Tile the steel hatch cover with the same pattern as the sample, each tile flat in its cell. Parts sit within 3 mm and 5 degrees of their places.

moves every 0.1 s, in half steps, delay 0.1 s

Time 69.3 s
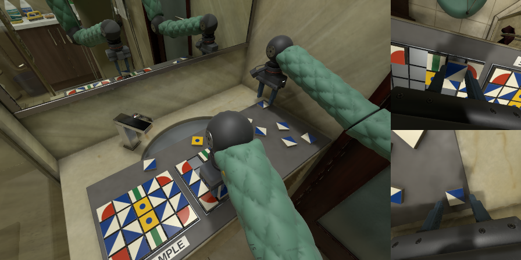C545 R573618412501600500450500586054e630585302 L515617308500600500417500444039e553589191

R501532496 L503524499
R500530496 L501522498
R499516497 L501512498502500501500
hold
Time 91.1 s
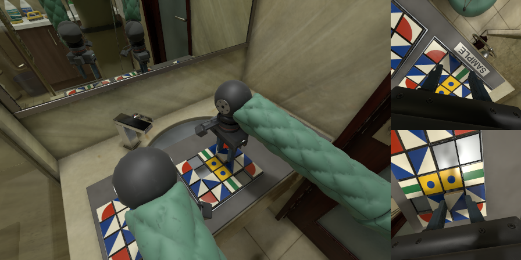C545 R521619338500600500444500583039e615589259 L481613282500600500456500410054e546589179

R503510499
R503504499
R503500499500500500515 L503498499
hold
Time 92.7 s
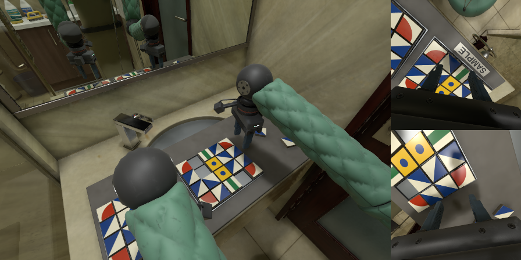C545 R538614352500600500479500598054e616589259 L481613282500600500456500410054e546589179

R582504561501552498500e507500515
R573508556503548499500e498500510
R564510550502542501500e489500506
R548508536500530500500e488498508
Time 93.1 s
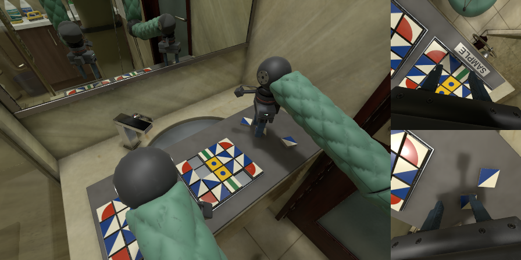C545 R554616365500600500517500599054e617590260 L481613283500600500456500410054e546589179

R530504522501520498500e490498509
R514500509
hold
R503496499500500500500
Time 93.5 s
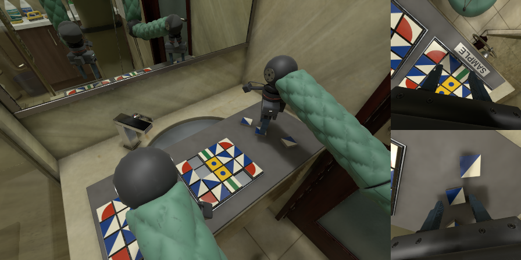C545 R559618370500600500529500596054e616589260 L481613282500600500456500410054e546589179

hold
R501500498
R500516500
R500532500
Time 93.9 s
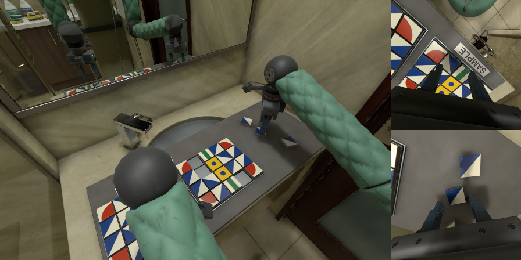C545 R560618370500600500529500596054e616589260 L481613282500600500456500410054e546589179

R500528500
R501516498
R500506500
R501500498500500500481
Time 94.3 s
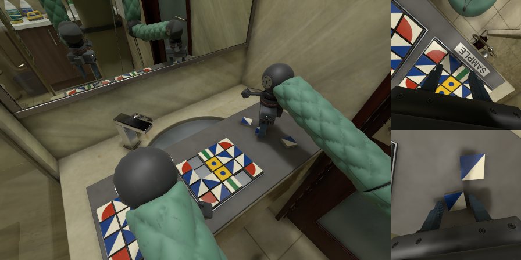C545 R559624370500600500529500596054e616589260 L481613283500600500456500410054e546589179

hold
hold
hold
hold
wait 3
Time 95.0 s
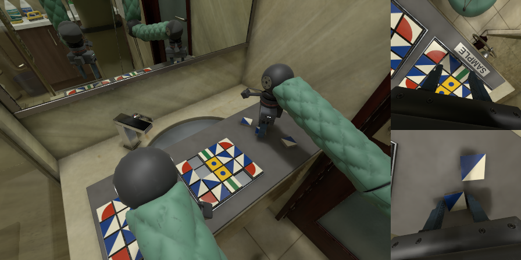C545 R559624370500600499529500596040e616589259 L481613282500600500456500410054e546589179

R503494499
R503480499
R499464497e498500510
R490462481502492501500
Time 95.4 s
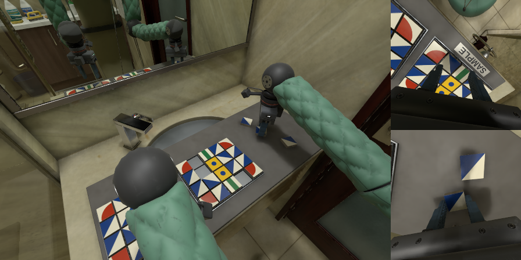C545 R559621370500600499529500596039e616589260 L481613283500600500456500410054e546589179

R481472461500480500500
R469480437500468500500
R458486415500458500500e531502475
R450492402500450500500e538502474
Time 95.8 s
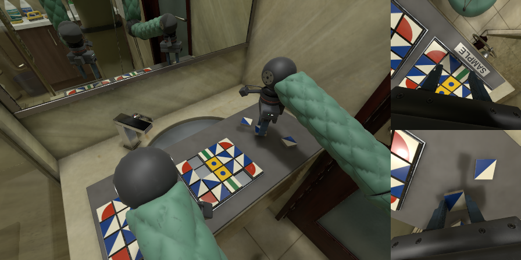C545 R555616362500600500516500599039e618590257 L481613283500600500456500410054e546589179

R449496399497448501500e535502477
R445498398497446501500e533500481
R448500401499448502500e529500485
R452504407499452502500e527500491
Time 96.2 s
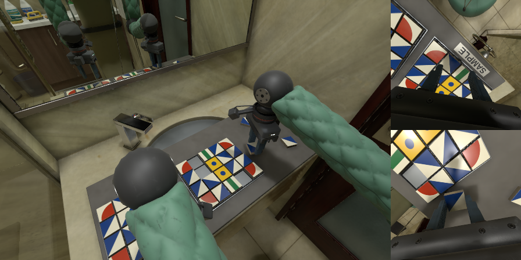C545 R542615337501600500472500596039e629590250 L481613282500600500456500410054e546589179

R459506418498458499500
R469504441500470500500
R482504463499480502500
R494502483
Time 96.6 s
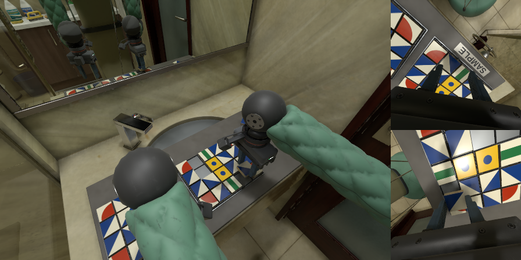C545 R534617322501600501447500585039e633590248 L481613282500600500456500410054e546589179

hold
R503498499500500500500
hold
hold
hold
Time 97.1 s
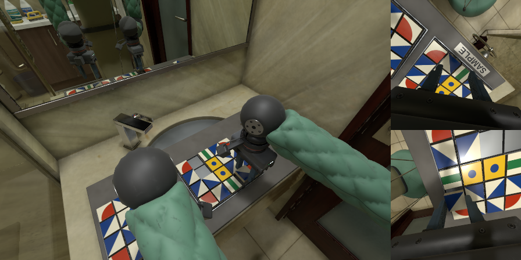C545 R533617320500600500444500583039e633590248 L481613282500600500456500410054e546589179

hold
R504498501
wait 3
R503510497
R501524496500498500500
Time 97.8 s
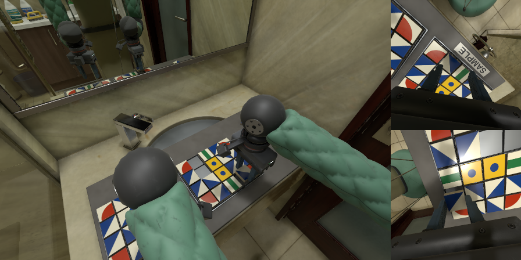C545 R533617321500600500444500583039e633590248 L481613282500600500456500410054e546589179

R501522498
R503510499
R503502499
R503500499500500500515
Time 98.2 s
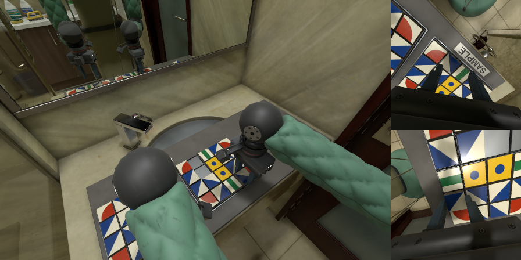C545 R534622320500600500444500583039e634590248 L481613282500600500456500410054e546589179

hold
hold
hold
R502494501
